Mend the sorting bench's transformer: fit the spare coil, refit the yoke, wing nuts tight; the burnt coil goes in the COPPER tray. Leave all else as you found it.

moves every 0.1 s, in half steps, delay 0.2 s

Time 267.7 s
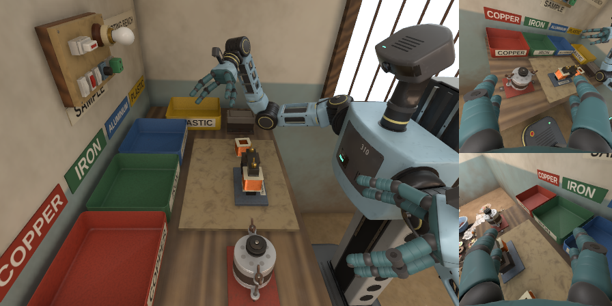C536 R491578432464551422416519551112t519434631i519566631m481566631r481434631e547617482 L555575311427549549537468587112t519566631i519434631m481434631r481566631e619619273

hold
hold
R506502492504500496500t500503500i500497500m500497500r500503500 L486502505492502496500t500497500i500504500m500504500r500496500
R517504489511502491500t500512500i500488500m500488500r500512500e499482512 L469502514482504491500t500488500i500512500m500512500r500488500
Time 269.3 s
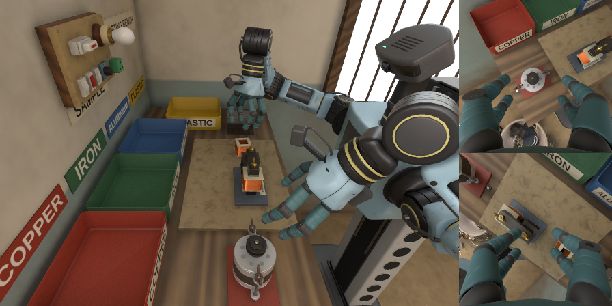C536 R517589413492598483440508579041t519473631i519531631m481531631r481469631e544583480 L528578322454585525547499588079t519548631i519453632m481453632r481547632e605576272

R521506489t500501500e507464480
R510502497506502496500t500508498i500491497m500491497r500509497e508476494
Rt500501499i500498499m500498499r500502499e508484502
Rt500505498i500491497m500491497r500509497
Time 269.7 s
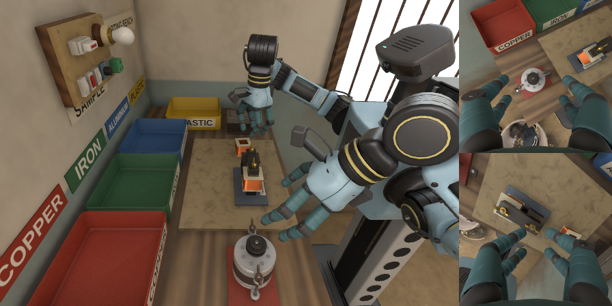C536 R522591409500600500446500584028t519479631i519523631m481523631r481477631e545571473 L528579322454585525547499588081t519549631i519452631m481452631r481548631e605576272

Rt500497501i500502501m500502501r500498501e508486504
R502500502t500498501i500502501m500502501r500498501
hold
hold
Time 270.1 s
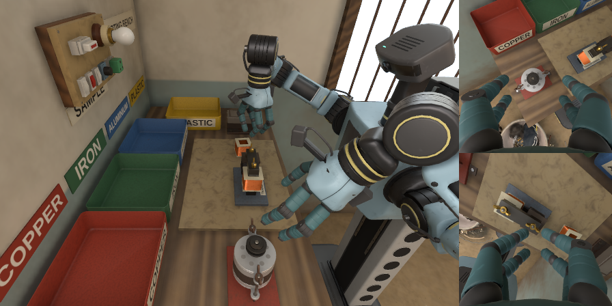C536 R522591409500600500445500584020t519482630i519517630m481517630r481483630e547569474 L528578322454585526547499588081t519549631i519452631m481452631r481548631e605576272

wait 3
R504498504 L504498504
R506498504
L504496504
hold
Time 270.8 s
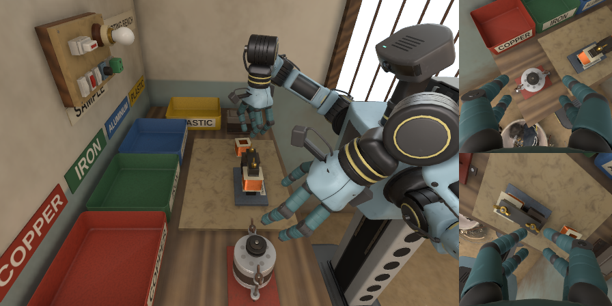C536 R522591409500600500445500584024t519480631i519520631m481520631r481480631e547568474 L528578322454585526547499588081t519549631i519452631m481452631r481548631e605576272

hold
hold
R500522498500510500500t500505500i500496500m500496500r500504500e506494506
R500544494500520500500e508492508
R501564490500524500500i500496500m500496500r500504500e509492513
